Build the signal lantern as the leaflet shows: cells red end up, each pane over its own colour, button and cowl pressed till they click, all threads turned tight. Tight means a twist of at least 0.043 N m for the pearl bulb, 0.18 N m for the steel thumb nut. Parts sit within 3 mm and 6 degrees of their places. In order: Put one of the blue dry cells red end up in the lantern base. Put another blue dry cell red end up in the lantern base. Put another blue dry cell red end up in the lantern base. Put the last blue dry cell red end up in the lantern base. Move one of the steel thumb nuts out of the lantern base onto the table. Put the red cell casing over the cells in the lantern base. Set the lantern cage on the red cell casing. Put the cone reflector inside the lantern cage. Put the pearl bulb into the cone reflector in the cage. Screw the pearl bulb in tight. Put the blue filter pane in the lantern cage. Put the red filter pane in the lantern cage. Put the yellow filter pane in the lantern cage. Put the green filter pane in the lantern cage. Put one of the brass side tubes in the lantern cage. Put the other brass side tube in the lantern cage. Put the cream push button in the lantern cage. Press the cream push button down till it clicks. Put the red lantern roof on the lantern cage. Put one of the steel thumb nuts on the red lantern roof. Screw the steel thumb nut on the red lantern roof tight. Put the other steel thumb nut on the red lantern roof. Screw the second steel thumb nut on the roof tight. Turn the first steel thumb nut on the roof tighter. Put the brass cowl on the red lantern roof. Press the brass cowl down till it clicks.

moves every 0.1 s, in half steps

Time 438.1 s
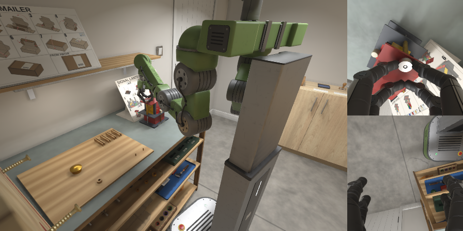C529 R632638523500600500424500435126t518426647i518574647m482574647r482426647e594601462 L463613510504596529401500516019t518517647i518482646m482493643r482507643e500580431

L514500495500614500500t500489496i500514495m500502499r500498499
L511500491500614500500
L510500490500616500500
L509500488500612500500
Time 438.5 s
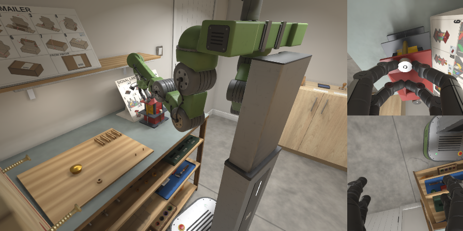C529 R632638523500600500424500435126t518426647i518574647m482574647r482426647e594601462 L465613509524596516444500583019t519517647i518482646m482493643r482507643e494570437

L507498490500592500500
L505498491500568500500
L505500494503538500500
Le494526509
